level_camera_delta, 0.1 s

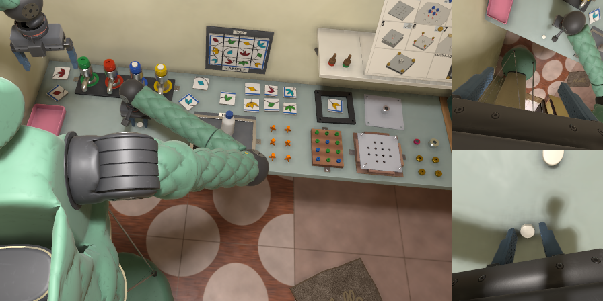R -260 1382 865, 0 100 0, -100 0 7, 39. L -407 853 707, 0 100 0, 99 0 11, 110. Camera 2200, 5 88 48, 100 -6 0

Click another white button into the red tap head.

R500500500500500500475 L500500500
